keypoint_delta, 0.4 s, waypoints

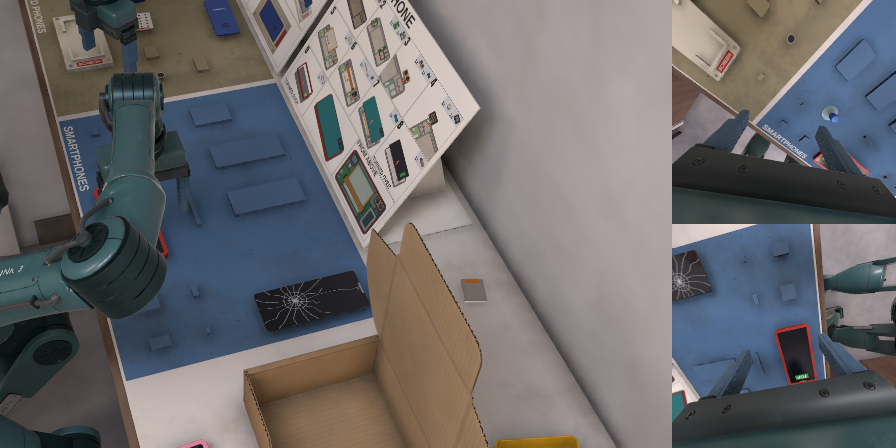R -191 1019 916, 0 100 -1, -93 0 -36, 92. L -298 1023 1256, 0 100 -1, 76 0 -65, 92. Base. Camera 1151, 6 75 66, 100 -8 0

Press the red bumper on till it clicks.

R508500487500500498500500498 L500501499 B499500500
